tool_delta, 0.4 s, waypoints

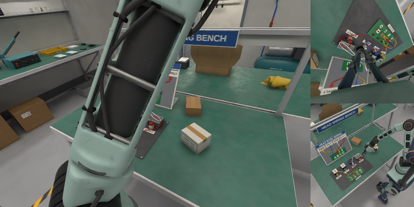R -95 429 594, -27 85 44, -91 -8 -40, 17. Base. Camera 1408, -4 56 83, 100 8 0

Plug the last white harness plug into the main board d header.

R495581524532487541483 B500500500
